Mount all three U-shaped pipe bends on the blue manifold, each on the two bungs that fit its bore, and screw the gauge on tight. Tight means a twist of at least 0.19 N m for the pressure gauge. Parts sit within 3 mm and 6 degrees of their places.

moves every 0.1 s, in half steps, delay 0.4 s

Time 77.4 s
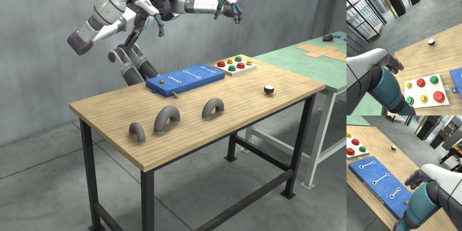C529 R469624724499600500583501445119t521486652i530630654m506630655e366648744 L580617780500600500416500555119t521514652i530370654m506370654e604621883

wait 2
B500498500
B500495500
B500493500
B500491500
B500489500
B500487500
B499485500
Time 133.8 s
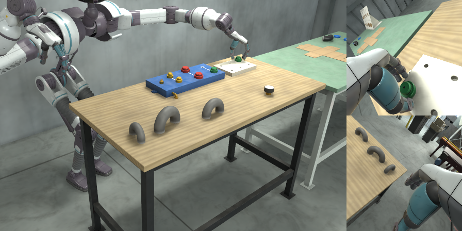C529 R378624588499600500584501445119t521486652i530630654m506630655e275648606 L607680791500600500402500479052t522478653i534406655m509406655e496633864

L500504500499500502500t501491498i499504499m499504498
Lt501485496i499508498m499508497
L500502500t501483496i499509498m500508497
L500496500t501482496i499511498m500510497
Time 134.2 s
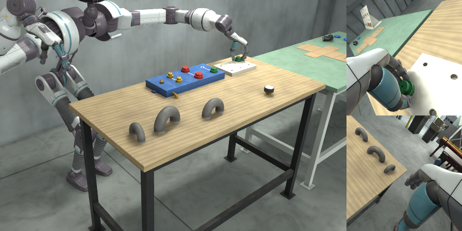C529 R377624588499600500584501445119t521486652i530630654m506630655e274648606 L607681791500600500402500479039t521473654i534413655m510413656e495633864

L500488500
L500474500
L496466499
L483464488
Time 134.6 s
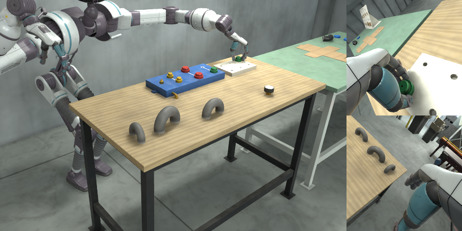C529 R378624588499600500584501445119t521486652i530630654m506630655e274648606 L607681791500600499402500479038t522471653i534413655m509413655e495633864

L466470476
L442476460
L422480447
L410486439e496494505
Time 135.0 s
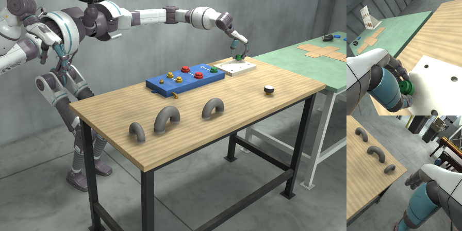C529 R378624588499600500584501445119t521486652i530630654m506630655e275648606 L607676791500600499402499479038t522472653i534414655m509414655e495632864

L405490436e500494500
L403492435e503494497
L405492436e508498490
L405492436e511498485
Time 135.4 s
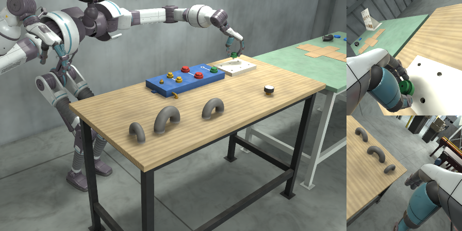C529 R378624588499600500584501445119t521486652i530630654m506630655e274648606 L594671782500600499402500479038t522472653i534414655m509414655e494632866

L403494435
L403494435
L407494436
L419498444
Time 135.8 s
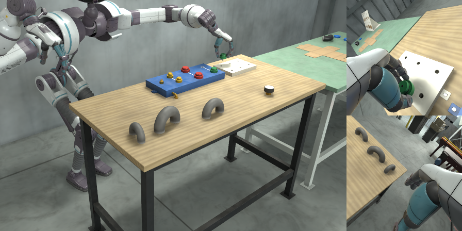C529 R378624588499600500584501445119t521486652i530630654m506630655e274648606 L574670768501600499402501479038t522472653i534414655m509414655e495631865

L433502453e519500473
L452506467e514498477
L469506479e510500482
L485506489
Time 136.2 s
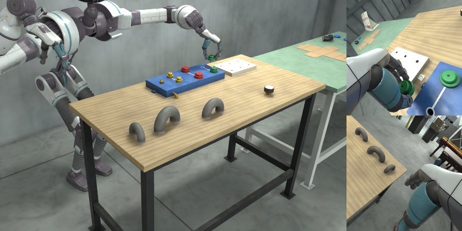C529 R378624588499600500584501445119t521486652i530630654m506630655e274648606 L555668755501600499402501479038t522472653i534414655m509414655e499632859

L495506496
hold
hold
hold
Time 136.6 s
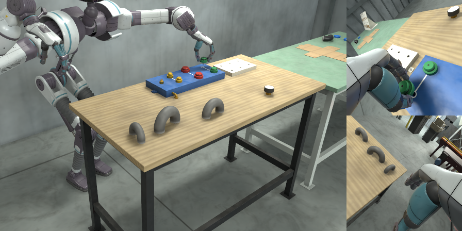C529 R378624588499600500584501445119t521486652i530630654m506630655e274648607 L546670748500600500402500479038t522472653i534414655m509414655e501632856

L500506500
L502512501
L502516501
L500514500
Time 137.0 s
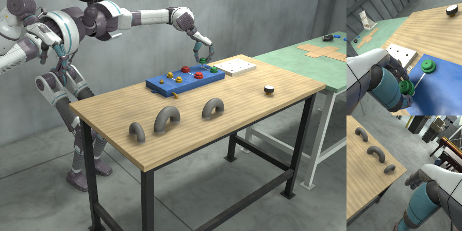C529 R378624588499600500584501445119t521486652i530630654m506630655e274648607 L545670748499600500402499479038t522472653i534414655m509414655e501632856

L498512499
L500512500
L500514500
L500518500
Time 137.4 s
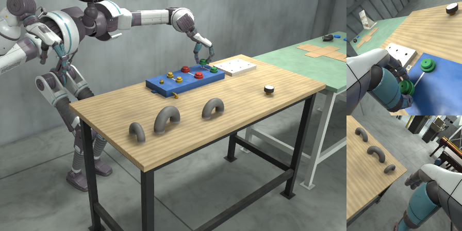C529 R378624588499600500584501445119t521486652i530630654m506630655e274648607 L546673748499600500402499479038t522472653i534414655m509414655e501633856

L500518500
L500514500
hold
hold
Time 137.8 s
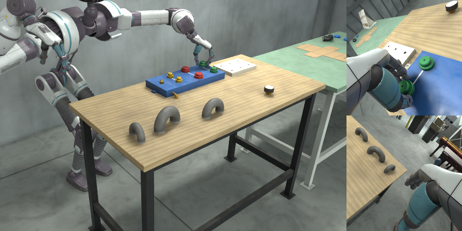C529 R378624588499600500584501445119t521486652i530630654m506630655e274648607 L546676748499600500402499479038t522472653i534414655m509414655e501634856

Lt500491499i499505499m500504499
Lt500501500i500501500m500501500
L500500500i500499500m500499500
L500498500
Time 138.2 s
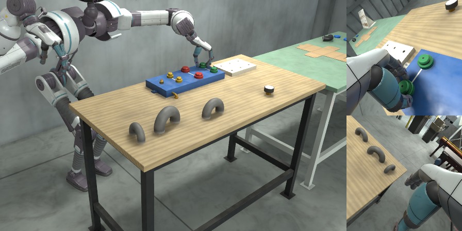C529 R378624588499600500584501445119t521486652i530630654m506630655e274648607 L546678748500600499402500479038t522472653i534414655m509414655e501635856

L500490500t500500499i500499500m500499500
L500480500i500499500m500499500
L499466497t500504500i500495500m500495500
L495456488500502500500i500494500m500494500
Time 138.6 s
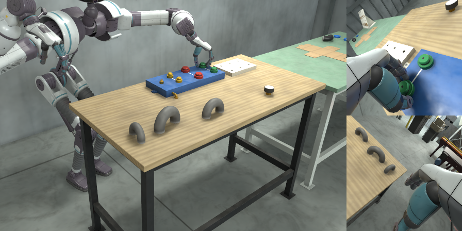C529 R378624588499600500584501445119t521486652i530630654m506630655e274648607 L546677748500600500402499479041t521474653i534413655m509412655e501635856

L488454465502506501500e521484467
L480458439506510502500t500500501i499499499m500499499e535484438
L471466413508512501500t500503500i499497499m500497499e545490414
L466476397508514501500t500506500i500494500m500494500e547494395
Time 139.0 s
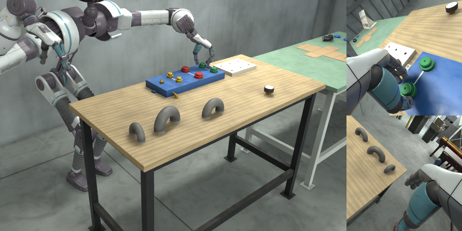C529 R378624588499600500584501445119t521486652i530630654m506630655e274648607 L545671747500600499402499480048t521477653i534408655m509408655e502633855

L462486391508516501500i500494500m500494500e544492390
L462492391508516501500t500504500e537466392
L462494391508516501500e530434396
L462492389506516500500e521420395
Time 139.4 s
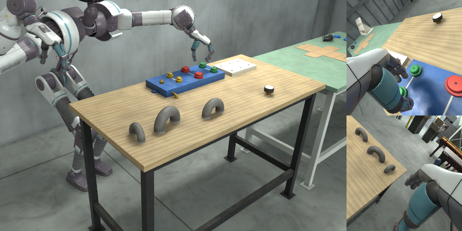C529 R378624588499600500584501445119t521486652i530630654m506630655e274648606 L540664731499600504401499488056t521480653i534404654m509404654e510631839

L460494390506516500500e514422393
L462494391507516498500e509438394
L464494391507516498500e505462388
L462498391506516500500e501474387
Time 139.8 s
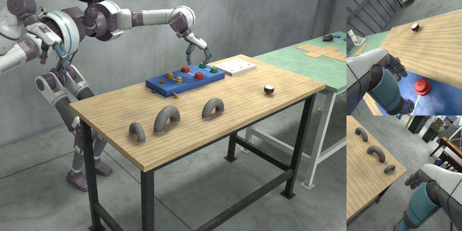C529 R378624588499600500584501445119t521486652i530630654m506630655e275648606 L533662708499599510400499499063t521484653i534400654m509400654e517620816

L462494391506516500500e490454387
L461496393507516498500e484454388
L462492391505516497500e481468391
L460496390505518497500e480488395
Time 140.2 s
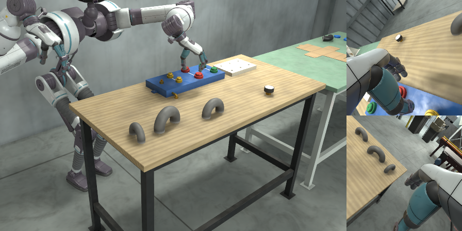C529 R378624588499600500584501445119t521486652i530630654m506630655e274648606 L525661685501599516401499511063t521484653i534400654m509400654e519610793

L462496391507518498500e474490393
L462496391508516496500e468494391
L462494391506516496500e463494393
L460496390506516496500e459494400
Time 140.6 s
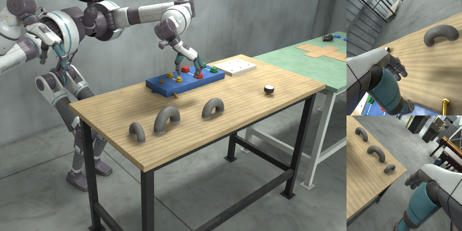C529 R377624588499600500584501445119t521486652i530630654m506630655e274648606 L517660662504598522403499523063t521484653i534400654m509400654e515603769

L459496392505516497500e454498401
L460496390505516497500e448500401
L462494391506516496500e442496406
L461498393506518496500e438500406
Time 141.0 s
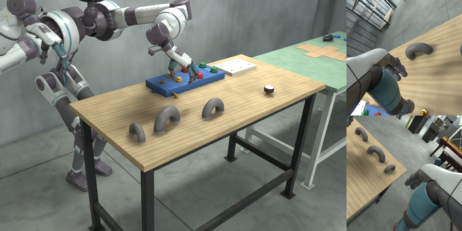C529 R378624588499600500584501445119t521486652i530630654m506630655e274648606 L510659639509596527406499534063t521484653i534400654m509400654e508601746

L460492390504518495500e435514408
L461498393504516495500
L463498393504516493500
L466502398504516493500
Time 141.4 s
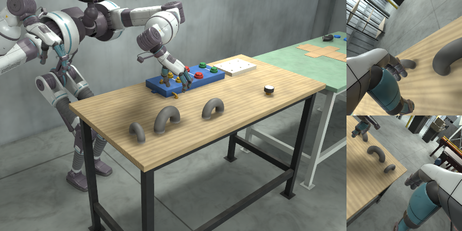C529 R378624588499600500584501445119t521486652i530630654m506630655e274648606 L502658616514594531410499544063t521484653i534400654m509400654e496600724

Re500504500 L467504414502514494500e430530431
L474506431501512496500e442536445
L485510455501508496500e459522466
L494512473e475514481
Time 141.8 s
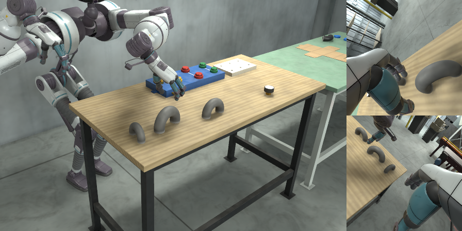C529 R378624588499600500584501445119t521486652i530630654m506630655e275648606 L495658594520592534416499554063t521484653i534400654m509400654e479605704

L500506487499502497500
L501506496498502499500
hold
hold
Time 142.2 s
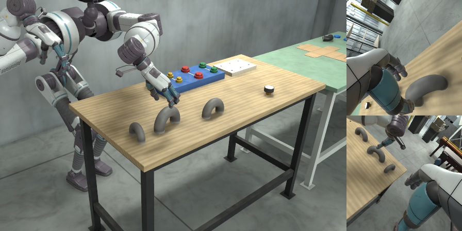C529 R378624588499600500584501445119t521486652i530630654m506630655e275648606 L491659583524591534419499559063t521484653i534400654m509400654e469610695

L499500502
hold
L504502506
L513506513
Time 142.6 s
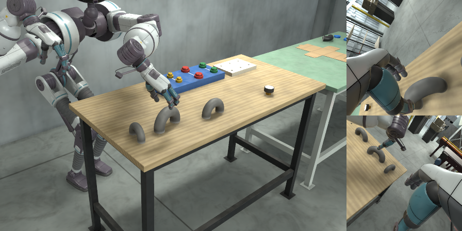C529 R378624588499600500584501445119t521486652i530630654m506630655e275648606 L491660583525591533419500559063t521484653i534400654m509400654e469610695

L517520518
L517536518
L512548514t500498500
L506548506t500494500i500502500m500502500
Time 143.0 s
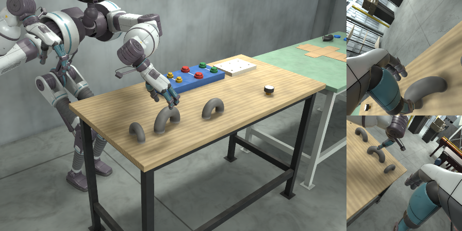C529 R377624588499600500584501445119t521486652i530630654m506630655e275648606 L492660584525591533419500559063t521484653i534400654m509400654e471611696

L500542500t500498500i500501500m500501500
L498528499t500496500i500504500m500504500
L498514499t500494500i500507500m500507500
L500506500t500491500i500510500m500510500
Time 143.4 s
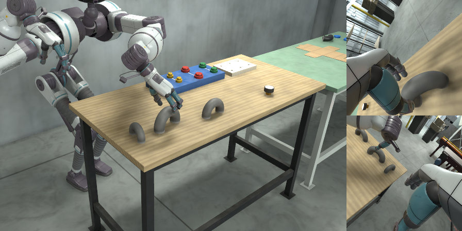C529 R378624588499600500584501445119t521486652i530630654m506630655e275649606 L495669587525591533419500559061t521482653i534401654m509400654e475615699

Lt500489500i500511500m500510500
Lt500497499i500501500m500501500
Lt501485497i499506499m500506498
Lt503472492i498512497m499512496
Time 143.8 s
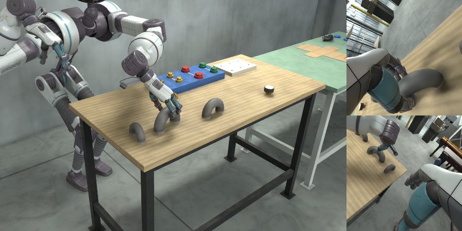C529 R378624588499600500584501445119t521486652i530630654m506630655e275648606 L494673587525591533419500559047t521475653i534408654m509408654e475618699

L500496500t503467490i498515496m499515495
L500488500t503466490i499518496m499518495
L501472504500504500500
L503448511500508500500
L507434530500514500500
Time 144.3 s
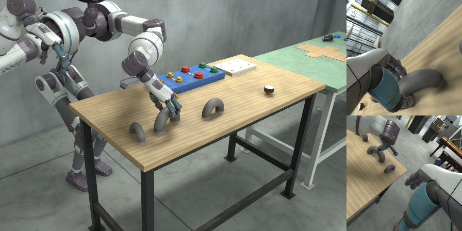C529 R378624588499600500584501445119t521486652i530630654m506630655e275648606 L494673587525591533419500559042t521472653i533410654m509410654e476618699

L511430552500522500500
L518442575500528500500
L523456592500534500500e594474611
L526472601501536503500e593480623
